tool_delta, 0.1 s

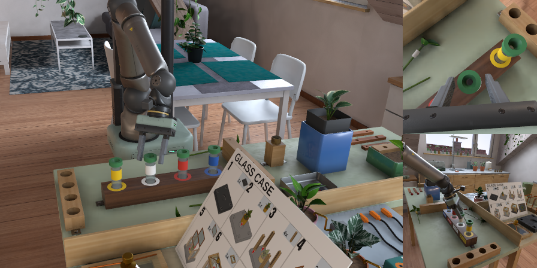R -125 587 1132, -12 86 -49, -97 0 24, 54. Camera 711, 2 41 91, 100 -4 0

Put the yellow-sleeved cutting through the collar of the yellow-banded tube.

R502500486
